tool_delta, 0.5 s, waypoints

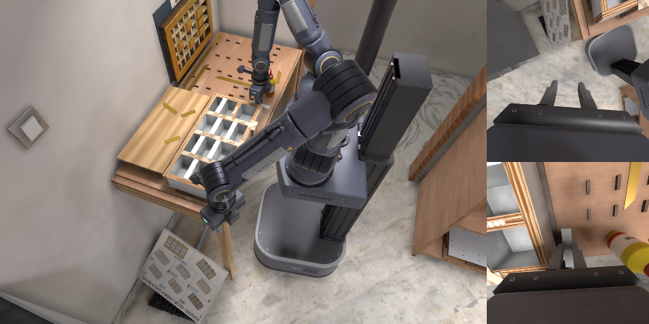R 52 999 988, 0 100 0, 42 0 91, 17. L -61 827 363, 0 100 1, 72 -1 69, 40. Base. Camera 1879, -1 83 56, 100 2 0

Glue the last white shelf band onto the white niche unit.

R513481443500500564494 L500500500 B500500500
